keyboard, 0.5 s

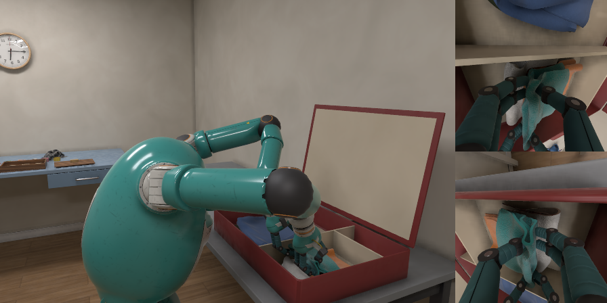R 258 522 923, 30 91 29, -84 39 -38, 4, tips 0 -9 143, 12 13 146, -12 12 146. L 214 525 1038, 43 90 5, 82 -42 38, 7, tips 0 13 144, 12 -11 145, -12 -11 145. Base. Camera 608, 0 18 98, 100 0 0

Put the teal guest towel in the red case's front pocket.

R> k1 j4 z27 thumb 0 -34 11 index 0 29 7 middle 0 31 7 L> r1 k2 j4 z25 thumb 0 37 12 index 0 -32 9 middle 0 -33 9
